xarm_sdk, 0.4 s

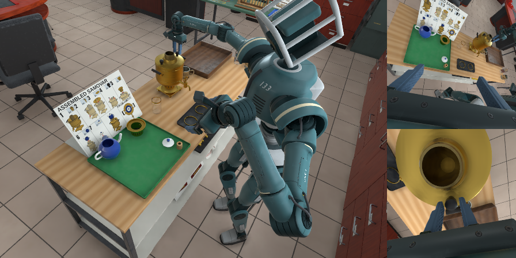R 358 -704 272, -1 0 -100, 68 -73 -1, 32. L 373 172 533, 28 -69 -66, -69 -62 36, 110. Base. Camera 514 726 1056, -15 -68 -72, -99 14 7
right.set_servo_cartesian([357.7, -704.3, 272.0, -179.5, 0.4, 43.2])
right.set_gripper_position(245)
left.set_servo_cartesian([372.9, 171.5, 533.1, 151.5, -40.9, -28.3])
left.set_gripper_position(850)
base.move(0.0, 0.0, 0.0)

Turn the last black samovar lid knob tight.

right.set_servo_cartesian([357.8, -704.6, 268.1, -179.5, -0.2, 92.4])
right.set_gripper_position(241)
left.set_servo_cartesian([373.0, 171.5, 533.0, 151.5, -40.9, -28.3])
base.move(0.0, 0.2, 0.0)
